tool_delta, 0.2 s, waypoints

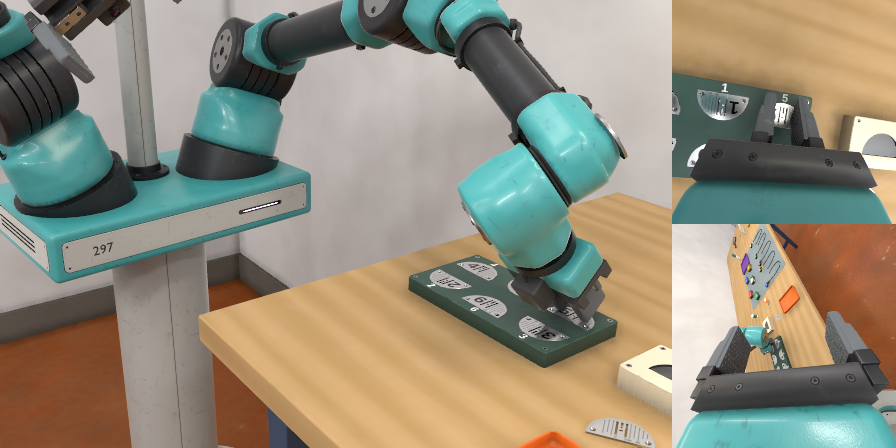R -186 82 670, 58 45 -68, -75 63 -23, 94. L 271 389 758, 55 74 39, 58 -1 -81, 22. Camera 428, 0 37 93, 100 -1 0

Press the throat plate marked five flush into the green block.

R500500500 L505500494500500500538
